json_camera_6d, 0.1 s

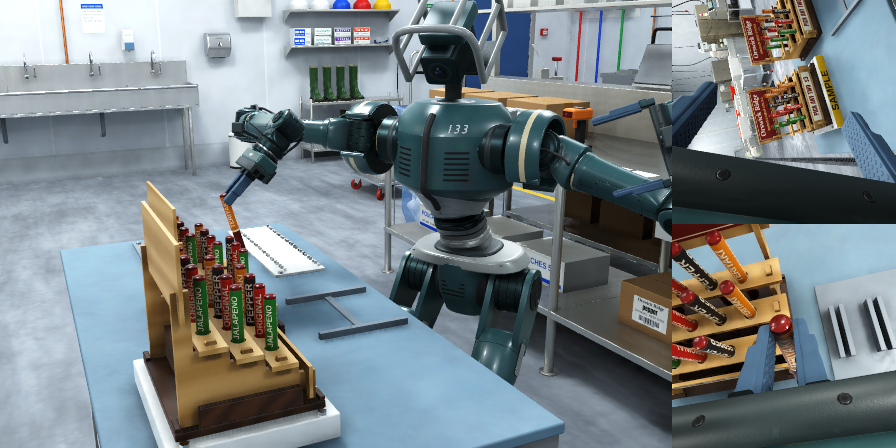R -238 -57 1566, -63 77 -8, -40 -24 88, 17. L 438 -108 1135, -88 26 39, 24 97 -10, 110. Base. Camera 567, -2 -97 -26
{"right": {"position": [-0.238, -0.057, 1.566], "rotation": [-0.660, -0.593, -0.461, -0.405, -0.236, 0.883], "gripper": 0.017}, "left": {"position": [0.438, -0.108, 1.135], "rotation": [0.405, -0.009, 0.914, 0.243, 0.965, -0.098], "gripper": 0.110}, "base": [0.000, 0.000, 0.000]}

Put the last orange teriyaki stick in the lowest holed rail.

{"right": {"position": [-0.237, -0.058, 1.518], "rotation": [-0.540, -0.719, -0.438, -0.404, -0.235, 0.884], "gripper": 0.013}, "left": {"position": [0.438, -0.108, 1.135], "rotation": [0.406, -0.009, 0.914, 0.242, 0.965, -0.098], "gripper": 0.110}, "base": [0.000, 0.000, 0.000]}
